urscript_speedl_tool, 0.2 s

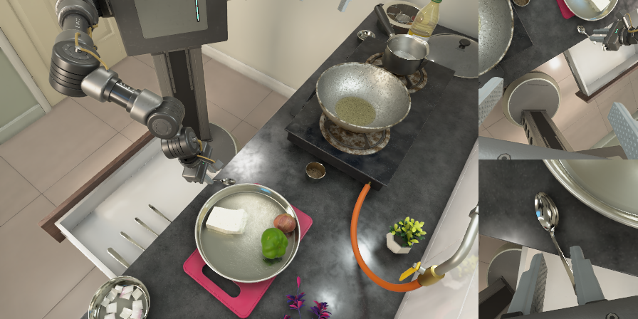R -81 874 544, 31 94 13, -22 20 -95, 26. L 200 441 763, -30 92 -27, -91 -35 -20, 110. Camera 1053, 1 82 57, 100 -1 0

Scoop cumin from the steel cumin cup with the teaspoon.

speedl(in_tool([-0.038, 0.015, -0.010, 0.48, 0.34, 0.33]), a=5) # right
rq_move(195) # right
speedl(in_tool([0.000, 0.000, 0.000, 0.00, 0.00, 0.00]), a=5) # left
rq_move(0) # left
